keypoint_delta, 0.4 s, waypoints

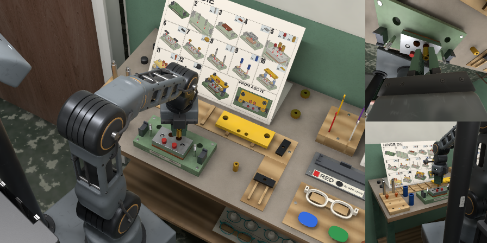R 5 1056 811, 0 100 0, 100 0 2, 15. Base. Camera 1152, 1 78 62, 100 -1 0

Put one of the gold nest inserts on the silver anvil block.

R500506500513499502485499501 B500500500
